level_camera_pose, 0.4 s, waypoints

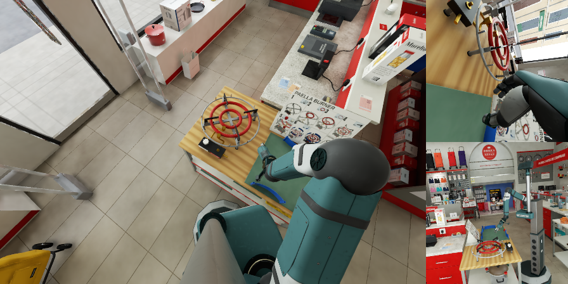R 303 778 270, 52 83 19, -35 0 94, 52, tips 15 13 124, 21 81 126, 4 81 125. Base. Head 77 66. Camera 921, 0 91 41, 100 0 0
R576694318552583519465500594052t500500500i500500500m500500500 B500500500 E500500

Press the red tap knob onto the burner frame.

R603703291556583504493501600052i500501500m500501500
